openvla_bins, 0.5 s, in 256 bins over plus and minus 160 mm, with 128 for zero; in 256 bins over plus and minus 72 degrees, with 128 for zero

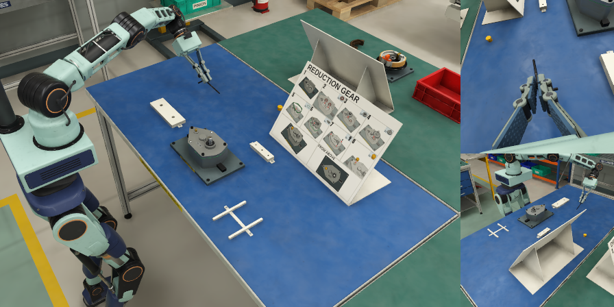R -98 -304 1770, 50 87 6, -74 46 -49, 5. Base. Camera 1057, -1 -74 -67

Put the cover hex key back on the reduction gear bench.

154 118 175 119 97 80 0 128 128 128
